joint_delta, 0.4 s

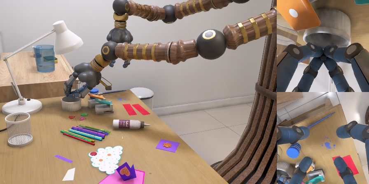R joints 69 70 -84 105 70 -99 -78, 643 -438 167, 3 -1 -100, -35 94 -2, 74, tips 0 -47 178, 47 0 179, -1 47 178, -46 1 179. L joints -17 63 -61 37 36 -43 -11, 917 -309 76, 57 -38 -73, -20 80 -57, 8, tips 0 15 179, 14 1 179, 0 -13 178, -14 1 179. Torso joints 313. Camera 1097 954 547, -35 -87 -35, -93 37 3

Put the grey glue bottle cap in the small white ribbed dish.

R500500500500500500500501t500500500i500500500m500500500r499500500 L500500500499499501501507t500505500i505500500m500494500r495500500
